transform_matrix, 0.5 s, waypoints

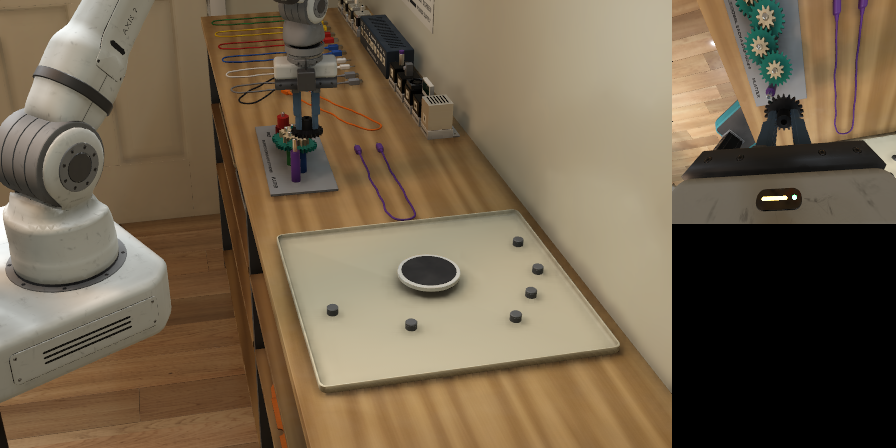R 616 161 139, 1 0 -100, 82 -58 0, 19. Base. Camera -367 -1116 837, 55 67 -49, 77 -64 -1
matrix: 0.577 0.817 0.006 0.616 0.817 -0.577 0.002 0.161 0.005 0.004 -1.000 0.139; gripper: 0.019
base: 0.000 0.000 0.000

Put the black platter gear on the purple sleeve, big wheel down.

matrix: 0.577 0.817 0.005 0.610 0.817 -0.577 0.007 0.191 0.008 0.001 -1.000 0.127; gripper: 0.010
